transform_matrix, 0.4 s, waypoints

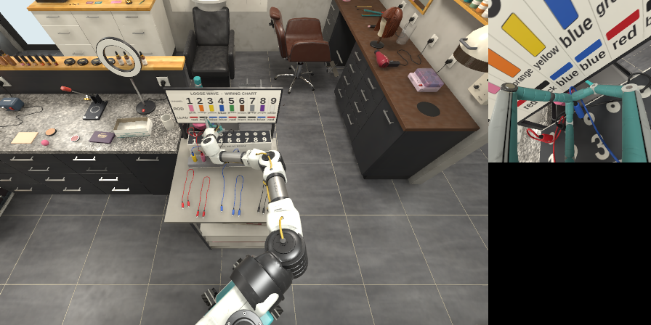R 845 -505 1058, 75 -52 -41, -51 -6 -86, 0, tips 0 1 166, 6 6 167, -7 4 166. Base. Head -42 57. Camera 29 -56 2044, 40 -35 -85, -66 -75 0
matrix: -0.423 -0.512 0.748 0.845 -0.850 -0.062 -0.524 -0.505 0.315 -0.857 -0.409 1.058; gripper: 0.000; thumb: 0.000 0.001 0.166; index: 0.006 0.006 0.167; middle: -0.007 0.004 0.166
base: 0.000 0.000 0.000
head: -0.725 1.003

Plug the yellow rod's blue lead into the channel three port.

matrix: -0.422 -0.511 0.749 0.844 -0.850 -0.063 -0.522 -0.506 0.314 -0.857 -0.408 1.056; gripper: 0.009; thumb: 0.000 0.014 0.157; index: -0.009 -0.005 0.156; middle: 0.008 -0.004 0.156
head: -0.723 1.003
